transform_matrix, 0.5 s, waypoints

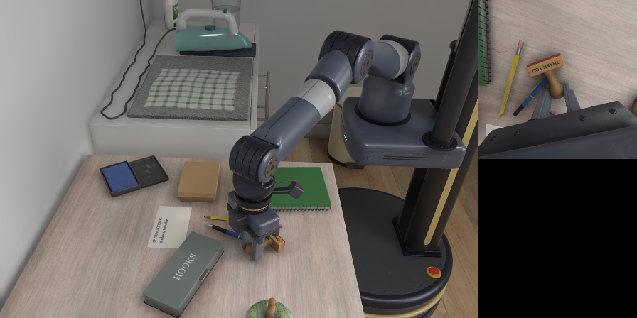R 440 557 768, -1 0 -100, -57 82 1, 27. Camera 445 1165 1434, 3 -81 -59, -100 -5 1
matrix: -0.820 -0.572 -0.012 0.440 -0.573 0.820 -0.001 0.557 0.010 0.006 -1.000 0.768; gripper: 0.027

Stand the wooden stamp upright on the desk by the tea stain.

matrix: -0.843 -0.494 0.212 0.420 -0.478 0.869 0.128 0.556 -0.248 0.006 -0.969 0.819; gripper: 0.000
